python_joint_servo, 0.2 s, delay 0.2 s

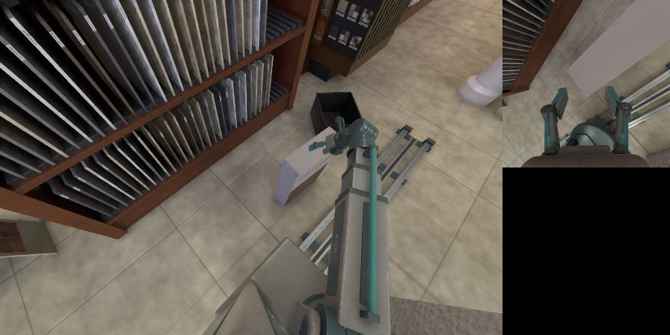R joints -28 86 68 51 25 -77 -20, 549 369 696, -5 44 -90, 69 -63 -35, 64. Torso joints 449. Base. Camera 0 217 1421, 33 35 -88, 73 -68 0
arm.servo_j([-0.485, 1.502, 0.068, 0.051, 0.438, -1.349, -0.357])
arm.gripper.move(0.064)
torso.move(0.449)
base.move(0.000, 0.000, 0.000)

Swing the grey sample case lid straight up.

arm.servo_j([-0.339, 1.391, 0.083, 0.067, 0.579, -1.211, 0.109])
arm.gripper.move(0.060)
